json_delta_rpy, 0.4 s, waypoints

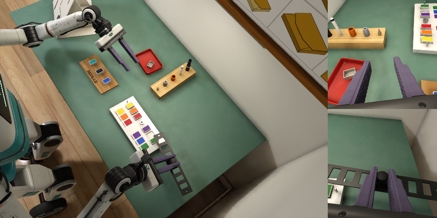R 598 -365 108, 82 6 -57, 7 -100 0, 21. L 611 102 82, 38 -72 -58, -88 -47 -1, 46. Camera 381 -543 1080, 25 36 -90, 91 -40 9

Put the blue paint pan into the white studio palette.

{"right": {"position": {"x": -0.2, "y": -0.1, "z": 0.3}, "rotation": {"roll": -0.1, "pitch": 0.0, "yaw": -0.1}, "grip": 0.09}, "left": {"position": {"x": -107.3, "y": 0.9, "z": -13.3}, "rotation": {"roll": -0.3, "pitch": 0.2, "yaw": -15.2}}}
